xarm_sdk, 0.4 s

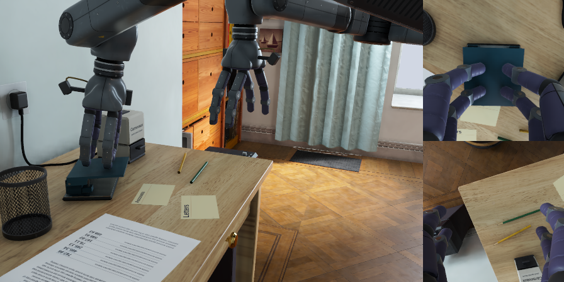R 612 75 144, 0 0 -100, 0 100 0, 151, tips 22 -87 176, 22 87 176, -22 87 176, -22 -87 176. L 781 381 76, 12 11 -99, 66 -75 0, 27, tips 22 23 176, 22 -23 176, -22 -23 175, -22 22 175. Camera 122 902 363, 55 -78 -29, -82 -58 2
right.set_servo_cartesian([611.5, 74.8, 144.2, 180.0, 0.1, 179.9])
right.set_gripper_position(850)
right.move_thumb(22.1, -87.4, 176.0)
right.move_index(22.1, 87.2, 176.1)
right.move_middle(-22.1, 87.2, 176.1)
right.move_ring(-22.1, -87.2, 176.1)
left.set_servo_cartesian([781.5, 380.7, 75.6, -180.0, -9.2, 41.0])
left.set_gripper_position(150)
left.move_thumb(22.1, 22.8, 175.9)
left.move_index(22.1, -23.0, 175.7)
left.move_middle(-22.1, -22.8, 175.5)
left.move_ring(-22.1, 22.4, 175.4)

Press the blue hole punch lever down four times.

right.set_servo_cartesian([612.4, 74.9, 143.1, 180.0, 0.0, 179.9])
left.set_servo_cartesian([779.5, 380.6, 51.0, -179.9, -9.2, 41.0])
left.set_gripper_position(151)
left.move_thumb(22.1, 23.3, 175.9)
left.move_index(22.1, -23.1, 175.7)
left.move_middle(-22.1, -23.5, 176.5)
left.move_ring(-22.1, 23.7, 176.2)
